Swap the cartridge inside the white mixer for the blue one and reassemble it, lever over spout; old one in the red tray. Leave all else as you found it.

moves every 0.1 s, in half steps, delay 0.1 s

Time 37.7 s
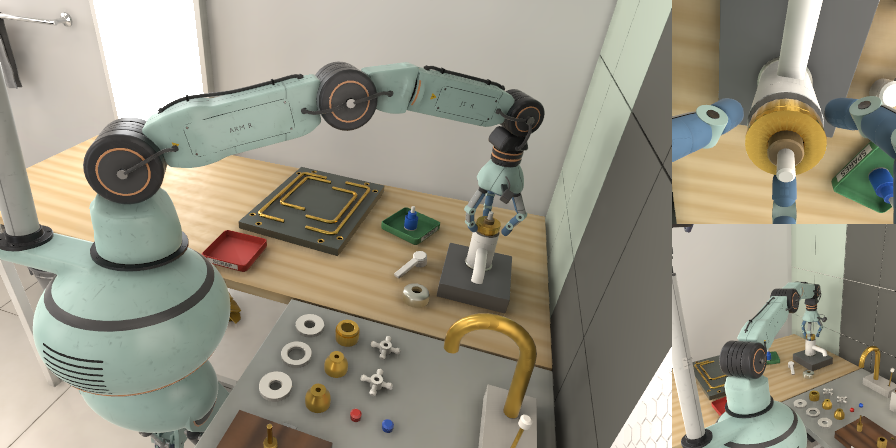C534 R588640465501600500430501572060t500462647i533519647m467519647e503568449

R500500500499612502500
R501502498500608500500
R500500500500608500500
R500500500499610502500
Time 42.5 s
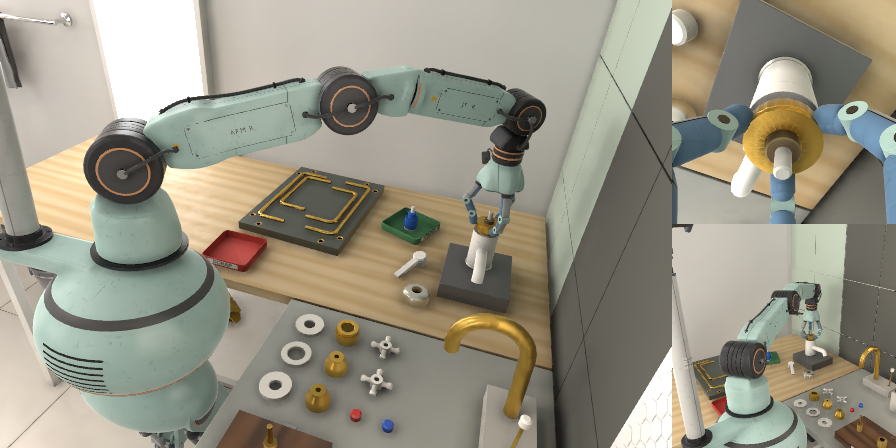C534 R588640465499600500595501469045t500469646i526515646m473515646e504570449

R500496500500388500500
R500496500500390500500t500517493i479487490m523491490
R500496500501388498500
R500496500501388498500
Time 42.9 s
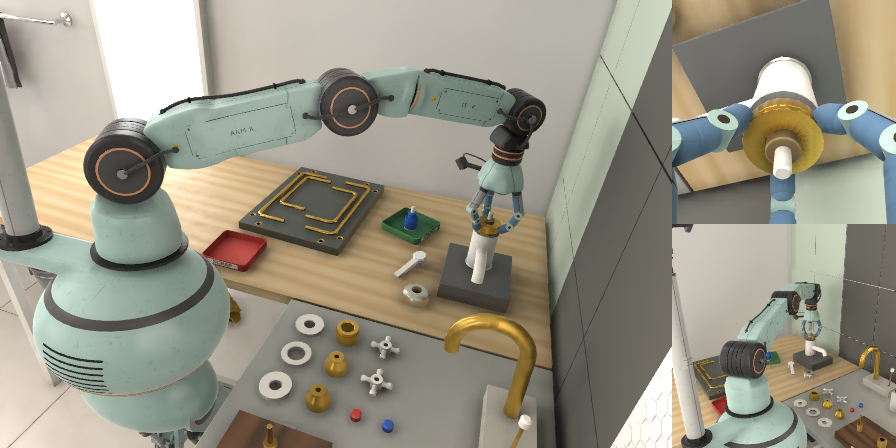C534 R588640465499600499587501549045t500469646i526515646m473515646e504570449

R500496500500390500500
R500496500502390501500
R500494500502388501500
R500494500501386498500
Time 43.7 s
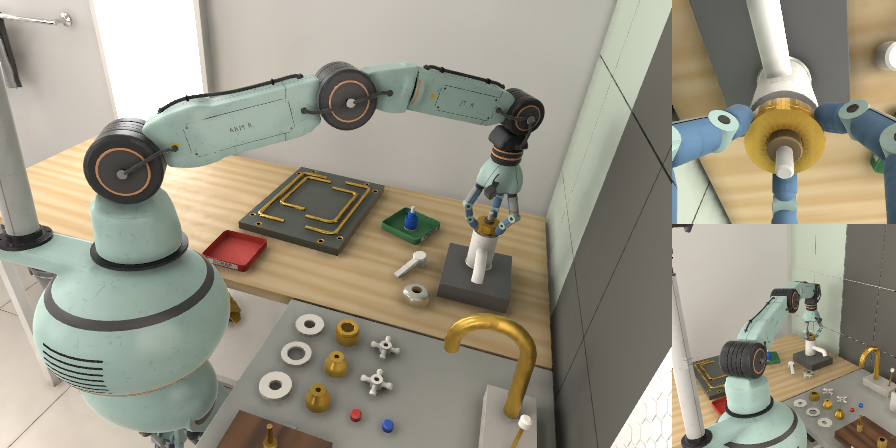C534 R588640465501600500441501581045t500470646i527515647m474516646e503568449

R500494500501392498500
R500494500501412498500
R500494500500436500500
R500494500500464500500
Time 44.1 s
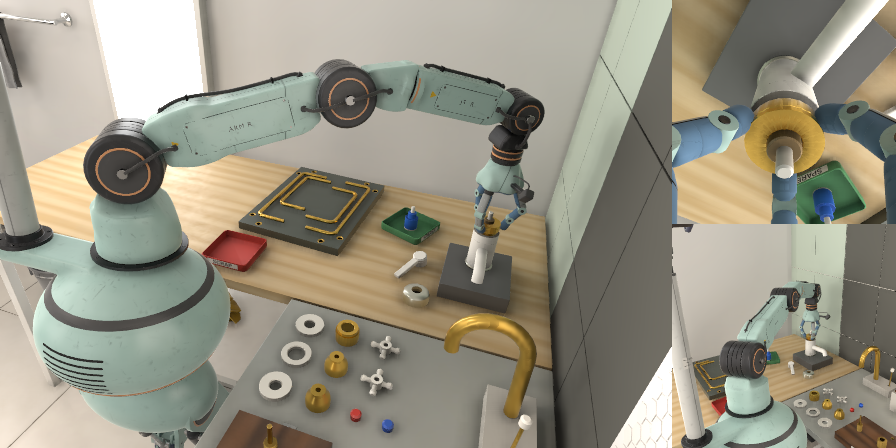C534 R588640465501600500402501519045t500470646i526515647m473516646e503567449

hold
hold
R500498500500504500500t500512496i483489493m517491493
R500500500500506500500t500504499i494496498m506497498
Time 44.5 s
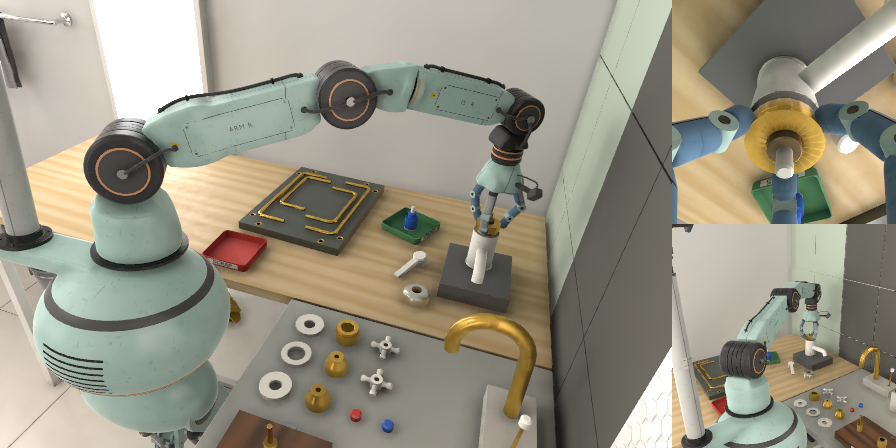C534 R588640465501600500400501503045t500470646i526516647m473516646e503567449

R500500500t500499500i501501500m499500500
R500500500500506500500t500497500i502502500m497501500
R500500500500522500500t500495500i503502500m496502500
R500500500500544500500t500494500i505503500m495502500
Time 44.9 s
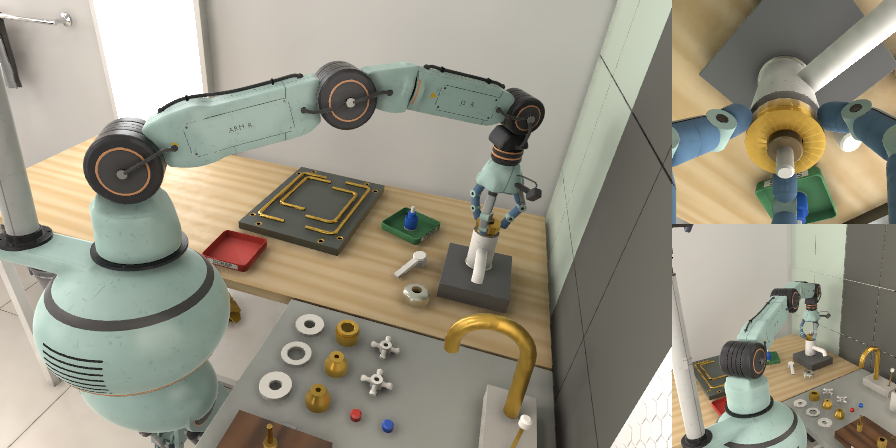C534 R588640465501600500400501507050t500468646i529517647m472517647e503568449

R500502500500570500500t500496500
R500502500500590500500i502501499m498501500
R500500500499598502500
R499500502499600502500
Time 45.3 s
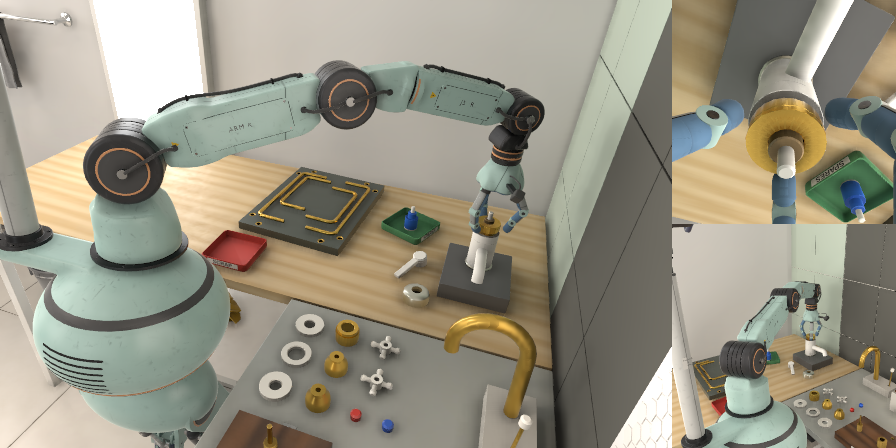C534 R588640465501600500415501553060t500462646i533519647m467519647e503567449

R499502502499600502500
R500500500500602500500
R501500498500600500500
R500500500499600502500
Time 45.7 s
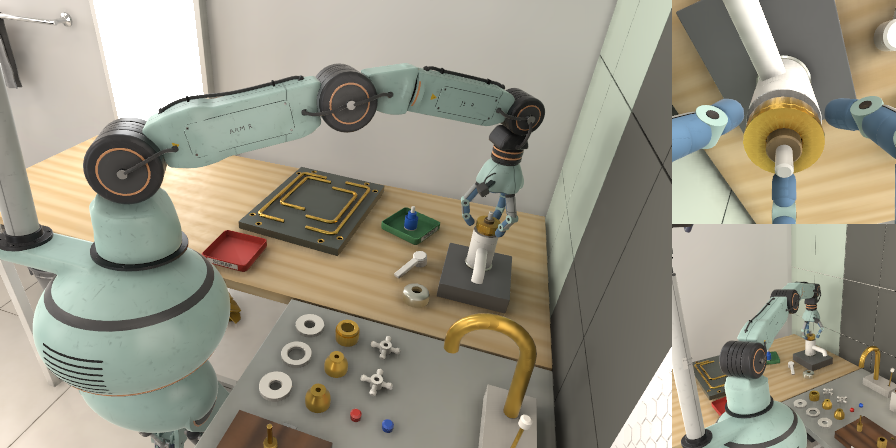C534 R588640466500600499475501597060t500462646i533519646m467519647e503569449

R500500500499602502500
R500500500498598499500
R498500499500580500500
R498500499500556500500
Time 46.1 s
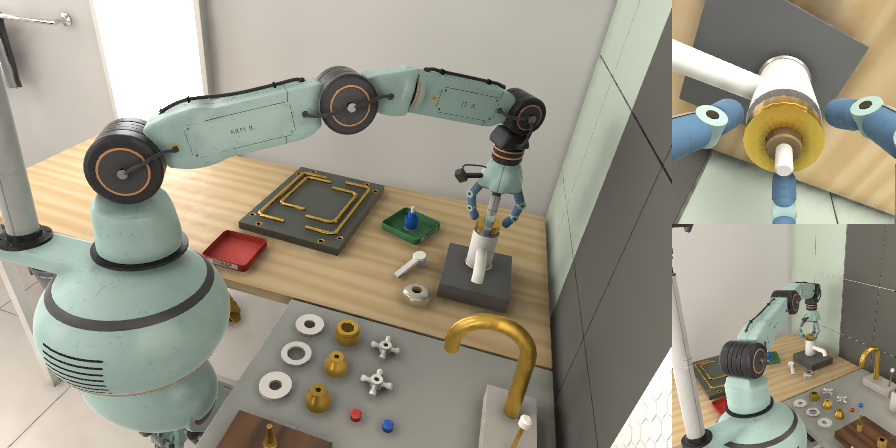C534 R588640465500600499548501588060t500462646i533519646m467519647e503569449

R500500500500532500500
hold
hold
hold
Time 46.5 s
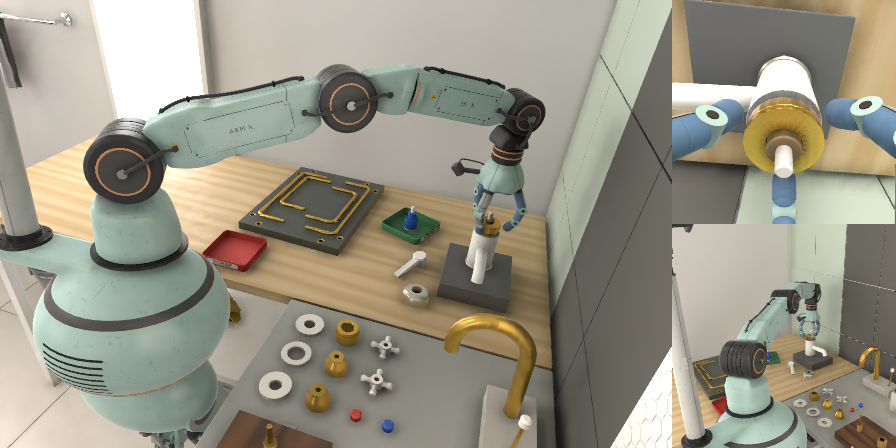C534 R588640465500600499570500572060t500462646i533519646m467519647e503569449

R500500500500504500500t500504500i496498500m504497500
R500500500500510500500
Rt500504500m504497500
Rt500504500i497498500m504498500
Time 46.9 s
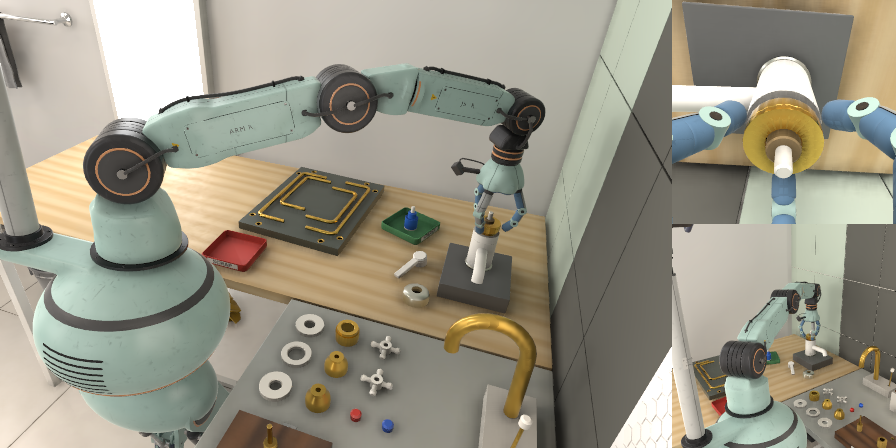C534 R588640465500600499572500569054t500465646i530518646m470517647e503569449

Rt500504500i497498500m504498500
R500500500500498500500t500499500i497498500m505498500
R500500500500480500500t500500501i500500501m501499499
R500500500500454500500t500507498i492495497m509495496
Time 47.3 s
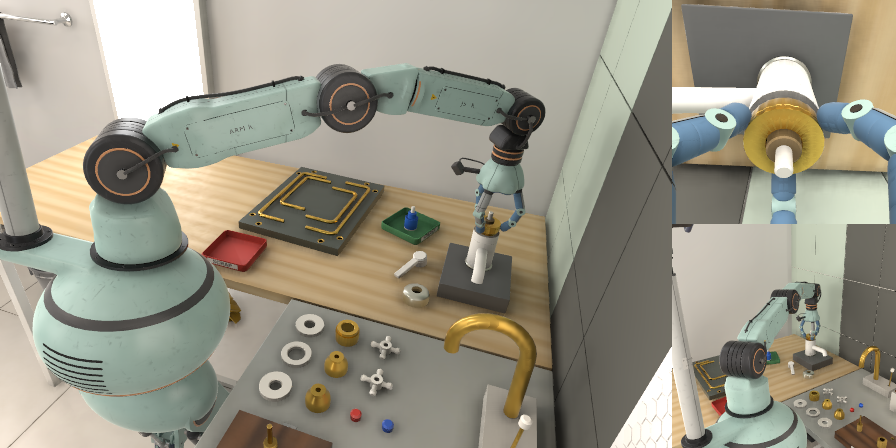C534 R588640465500600499572500569048t500467646i528516646m472516647e503569449

R500498500500426500500t500515495i484490493m517491493
R500498500500408500500t500518493i478487490m523489490
R500496500500398500500
R500496500500396500500
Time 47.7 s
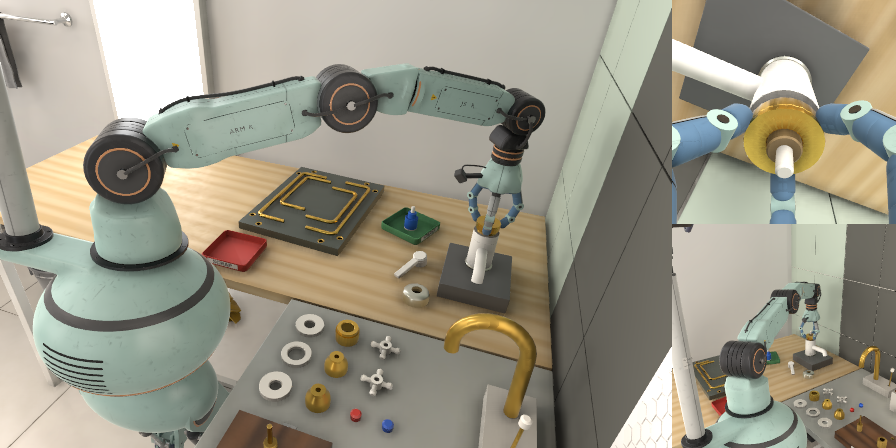C534 R588640465500600499530501595045t500469646i527516646m474514646e503569449

R500496500501394498500i480487491
R500494500501394498500
R500494500500396500500
R500494500500394500500
